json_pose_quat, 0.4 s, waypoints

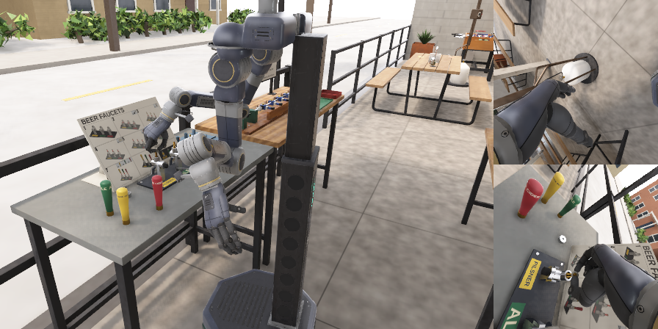R 445 56 128, 18 -12 -98, 46 89 -2, 2, tips 17 33 107, 19 56 107, 6 44 64, -10 42 58, -22 41 52. L -29 463 138, -58 -43 -69, 5 -87 50, 96, tips 15 12 123, 21 -106 124, 4 -106 125, -13 -107 122, -28 -104 102. Base. Camera -269 1202 682, 26 -87 -42, -96 -30 3
{"right": {"position": [0.445, 0.056, 0.128], "rotation": [0.100, 0.233, 0.967, -0.036], "gripper": 0.002, "thumb": [0.017, 0.033, 0.107], "index": [0.019, 0.056, 0.107], "middle": [0.006, 0.044, 0.064], "ring": [-0.010, 0.042, 0.058], "little": [-0.022, 0.041, 0.052]}, "left": {"position": [-0.029, 0.463, 0.138], "rotation": [0.251, 0.917, -0.057, -0.303], "gripper": 0.096, "thumb": [0.015, 0.012, 0.123], "index": [0.021, -0.106, 0.124], "middle": [0.004, -0.106, 0.125], "ring": [-0.013, -0.107, 0.122], "little": [-0.028, -0.104, 0.102]}, "base": [0.000, 0.000, 0.000]}

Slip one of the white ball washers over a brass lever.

{"right": {"position": [0.445, 0.056, 0.115], "gripper": 0.000, "thumb": [0.017, 0.036, 0.105], "index": [0.019, 0.054, 0.106], "middle": [0.006, 0.045, 0.064], "little": [-0.021, 0.041, 0.053]}, "left": {"rotation": [0.251, 0.918, -0.056, -0.303]}}
